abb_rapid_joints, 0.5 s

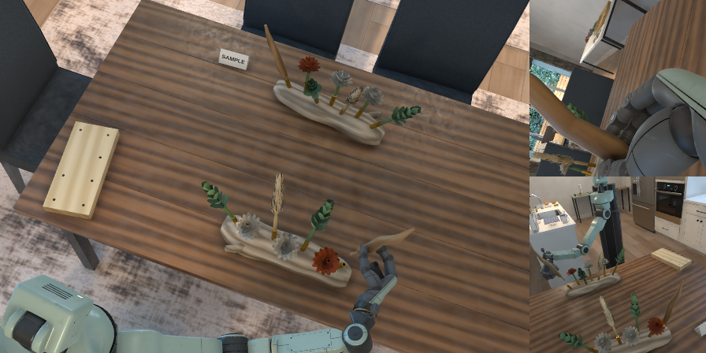R joints 33 48 63 73 -70 44, 836 -200 245, 39 92 8, 88 -35 -32, 24, tips 20 32 148, 31 75 150, 9 76 149, -14 52 67. Torso joints 439. Camera 146 -364 1746, 35 31 -89, 78 -62 9
MoveAbsJ [33.3,48.3,63.4,73.1,-69.8,44.1], vmax, fine, tool0;
g_MoveTo 24.4;
Set_thumb [19.7,31.8,148.3];
Set_index [30.7,74.5,149.5];
Set_middle [8.6,76.0,149.3];
Set_ring [-14.2,52.0,67.2];
Set_torso [438.8];

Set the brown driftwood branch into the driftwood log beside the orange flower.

MoveAbsJ [34.1,46.8,58.9,74.0,-69.1,40.5], vmax, fine, tool0;
g_MoveTo 9.8;
Set_thumb [20.4,42.9,146.3];
Set_index [29.9,69.6,148.4];
Set_middle [8.3,69.5,146.7];
